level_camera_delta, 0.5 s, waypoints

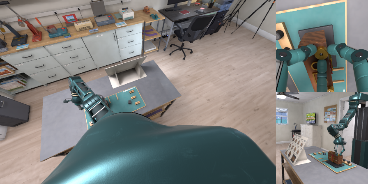R -423 717 288, 0 100 0, 24 0 97, 24, tips 0 -20 153, 17 10 153, -18 10 152. Base. Camera 858, 0 87 50, 100 0 0

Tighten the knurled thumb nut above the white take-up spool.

R500503500500545500482t500505497i492496496m508496497 B500500500
